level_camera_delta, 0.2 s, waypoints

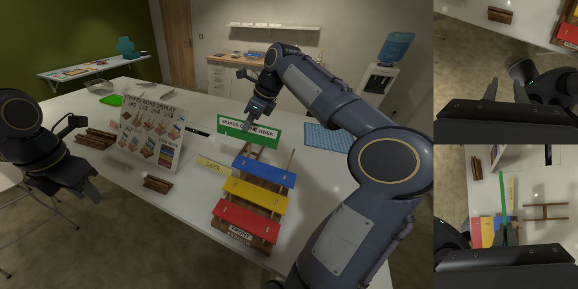R 100 314 507, -28 95 14, 45 0 89, 5. L -289 335 248, 5 99 14, 96 -1 -29, 34. Base. Head -21 38. Camera 620, 0 61 79, 100 0 0

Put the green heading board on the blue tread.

R550484495500493499495 L499500500 B500500500
